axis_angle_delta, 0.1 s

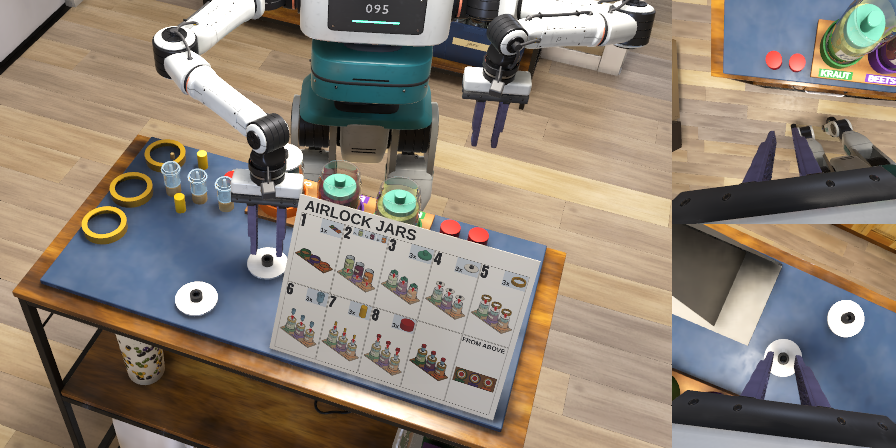R 590 -194 73, 17 -1 -99, -4 -100 0, 38. L 330 239 157, 0 0 -100, -5 -100 0, 29. Base. Camera 1689 -67 1318, -69 0 -73, -4 100 4

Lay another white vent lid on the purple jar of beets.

right position: -0.1 0.0 -0.3
left rotation: -0.97 0.10 -0.20 0.1
base: 0.0 0.0 0.0
